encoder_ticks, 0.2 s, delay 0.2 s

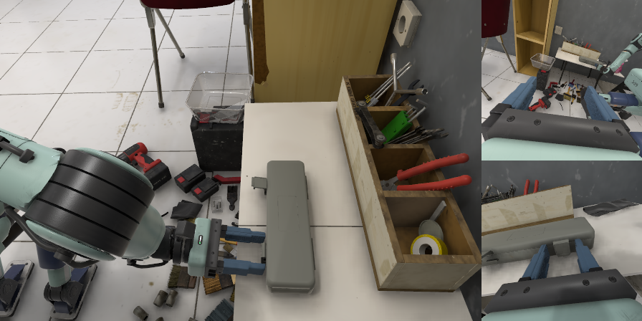R joints 108 80 35 112 -17 -100 157, -58 -627 366, -1 -98 -18, -100 1 0, 51. L joints 23 43 7 96 55 73 33, 362 98 547, 1 -98 -20, -100 -3 9, 94. Torso joints 22. Camera -335 -639 933, 66 7 -74, 4 -100 -6
3282,2960,2450,3323,1858,905,3836,51,2315,2538,2129,3136,2675,2877,2425,94,22

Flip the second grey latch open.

3280,2962,2449,3317,1855,903,3837,11,2315,2538,2129,3136,2675,2877,2425,94,22
